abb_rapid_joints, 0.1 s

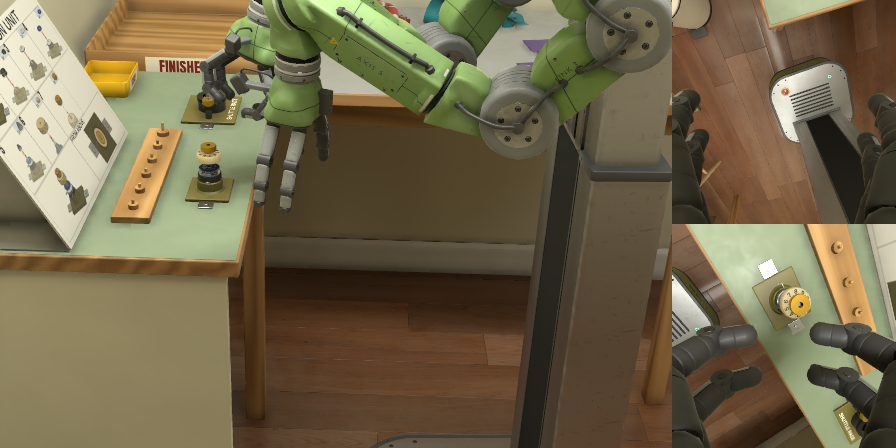R joints -13 -23 46 109 116 150 158, 435 -124 141, 31 3 -95, 85 -47 26, 36, tips 18 -26 131, 18 26 131, -18 26 131, -18 -26 130. L joints -13 -55 85 90 116 158 -164, 343 118 147, 4 -8 -100, -34 -94 6, 126, tips 18 74 147, 18 -74 147, -18 -74 147, -18 74 147. Torso joints 755. Base. Camera 329 1454 795, -3 -88 -48, -100 2 2
T_ROB_R: MoveAbsJ [-13.1,-23.4,46.0,108.8,116.1,149.7,157.7], vmax, fine, tool0;
T_ROB_R: g_MoveTo 36.1;
T_ROB_R: Set_thumb [18.1,-26.0,131.0];
T_ROB_R: Set_index [18.4,26.2,130.8];
T_ROB_R: Set_middle [-18.4,25.8,130.5];
T_ROB_R: Set_ring [-18.4,-25.5,130.3];
T_ROB_L: MoveAbsJ [-13.1,-55.4,85.3,89.8,115.8,158.0,-163.5], vmax, fine, tool0;
T_ROB_L: g_MoveTo 126.1;
T_ROB_L: Set_thumb [18.4,74.0,146.6];
T_ROB_L: Set_index [18.4,-74.1,146.5];
T_ROB_L: Set_middle [-18.4,-74.1,146.5];
T_ROB_L: Set_ring [-18.4,74.1,146.5];
Set_torso [755.2];
Set_base [0.0,0.0,0.0];

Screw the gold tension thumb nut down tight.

T_ROB_R: MoveAbsJ [-13.6,-28.5,39.8,123.1,127.5,136.5,158.7], vmax, fine, tool0;
T_ROB_R: g_MoveTo 35.9;
T_ROB_R: Set_thumb [18.1,-25.9,131.0];
T_ROB_R: Set_index [18.4,26.0,131.0];
T_ROB_R: Set_middle [-18.4,25.9,130.5];
T_ROB_R: Set_ring [-18.4,-25.8,130.8];
T_ROB_L: MoveAbsJ [-13.1,-55.4,85.6,89.6,115.6,158.1,-163.6], vmax, fine, tool0;
Set_torso [754.3];
Set_base [-0.1,0.1,0.0];
